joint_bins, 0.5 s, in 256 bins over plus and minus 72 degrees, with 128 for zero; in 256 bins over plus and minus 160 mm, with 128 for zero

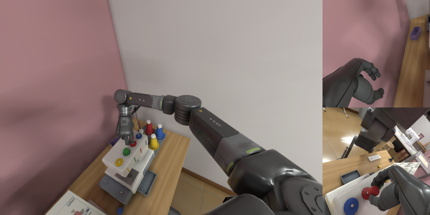R joints 80 4 -86 56 -65 101 70, 431 12 293, -1 0 -100, -96 26 0, 20, tips 15 28 124, 24 62 126, 6 63 125, -10 43 56, -22 42 50. L joints 85 124 -84 126 92 -53 3, 252 501 381, 0 0 -100, -100 0 0, 28, tips 16 -25 124, 24 -68 125, 7 -68 125, -10 -40 66, -21 -39 59. Torso joints 399. Base. Camera 71 -24 781, 72 -26 -64, -33 -94 0

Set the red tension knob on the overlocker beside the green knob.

127 127 127 127 127 127 127 13 128 128 128 128 128 128 128 128 128 128 128 128 128 128 128 128 128 128 128 128 128 128 74 128 128 128 128 128 128 128 128 128 128 128 128 128 128 128 128 128 128 128
